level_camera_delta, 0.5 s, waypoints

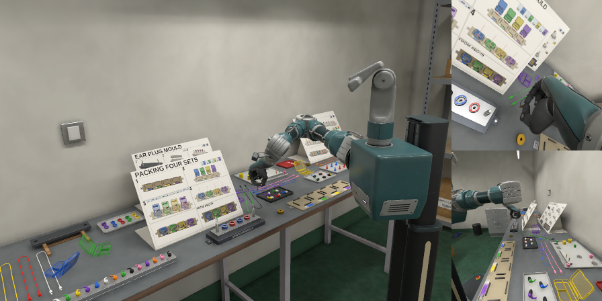R 110 532 1295, -1 100 0, -60 -1 80, 0, tips 18 37 105, 19 51 108, 6 45 62, -10 43 56, -22 42 51. Base. Camera 668, -1 27 96, 100 5 0

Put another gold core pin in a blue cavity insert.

R463499370499500500500t500505499i501494496r500500500l500500500 B500500500
